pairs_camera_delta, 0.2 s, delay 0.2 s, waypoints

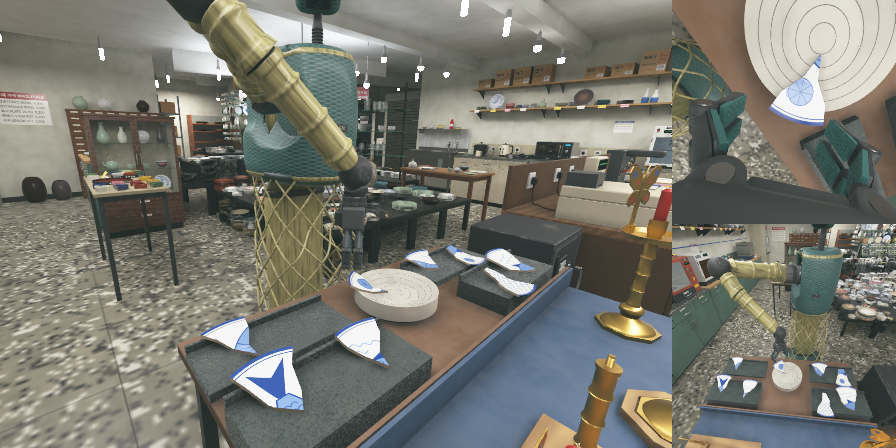R 44 93 850, -2 97 25, -9 25 -96, 97. Base. Camera 1213, 2 -96 -28

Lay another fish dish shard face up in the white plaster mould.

position x=+80 y=-25 z=+55 rotation rx=-0.1 ry=-12.6 rz=-3.6 grip=+3 | base forward=+0 left=+0 turn_left=+0.0
